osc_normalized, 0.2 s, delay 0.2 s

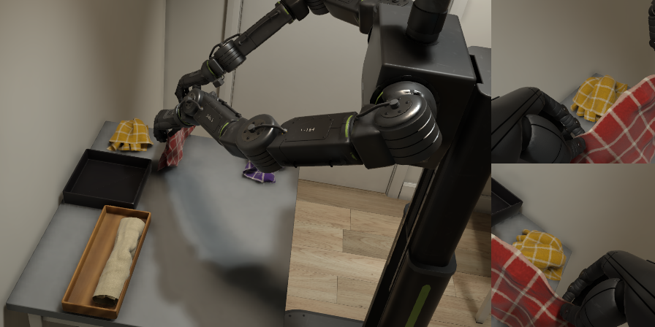R 564 -353 116, 6 7 -100, 100 -6 6, 0, tips 13 36 102, 17 48 104, 3 48 104, -11 45 103, -23 46 92. L 577 -198 118, 1 -24 -97, -97 21 -7, 0, tips 14 -38 102, 18 -48 105, 3 -46 104, -11 -43 102, -23 -45 91. Base. Camera 286 1093 1111, 5 -78 -63, -98 -15 11

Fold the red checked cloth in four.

[-0.095, -0.003, -0.056, -0.005, -0.084, 0.000, 1.00, 0.000, 0.000, 0.000, 0.000, 0.000, 0.000, 0.000, 0.000, 0.000, 0.000, 0.000, 0.000, 0.000, 0.000, 0.000, -0.097, 0.000, -0.058, -0.024, -0.077, 0.001, 1.00, 0.000, 0.000, 0.000, 0.000, 0.000, 0.000, 0.000, 0.000, 0.000, 0.000, 0.000, 0.000, 0.000, 0.000, 0.000, 0.000, 0.000, 0.000]
